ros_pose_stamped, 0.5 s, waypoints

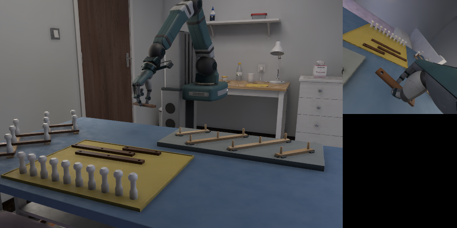R -19 -548 907, 10 -3 -99, -32 -95 -1, 7, tips 16 31 124, 15 63 125, 7 44 66. Base. Camera 611 -1571 1127, -43 88 -22, 90 44 -1
pose: {position: {x: -0.0188, y: -0.5476, z: 0.9074}, orientation: {x: 0.986, y: -0.160, z: 0.053, w: 0.006}}
gripper: {position: 0.0075}
thumb: {thumb_x: 0.0157, thumb_y: 0.0309, thumb_z: 0.1236}
index: {index_x: 0.0153, index_y: 0.0626, index_z: 0.1248}
middle: {middle_x: 0.0066, middle_y: 0.0442, middle_z: 0.0661}
base: {forward: 0.0000, left: 0.0000, turn_left: 0.000}

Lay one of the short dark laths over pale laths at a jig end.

pose: {position: {x: -0.0186, y: -0.5479, z: 0.9075}, orientation: {x: 0.986, y: -0.159, z: 0.054, w: 0.004}}
gripper: {position: 0.0000}
thumb: {thumb_x: 0.0154, thumb_y: 0.0347, thumb_z: 0.1229}
index: {index_x: 0.0156, index_y: 0.0589, index_z: 0.1239}
middle: {middle_x: 0.0066, middle_y: 0.0442, middle_z: 0.0660}
base: {forward: 0.1576, left: -0.0034, turn_left: -0.046}
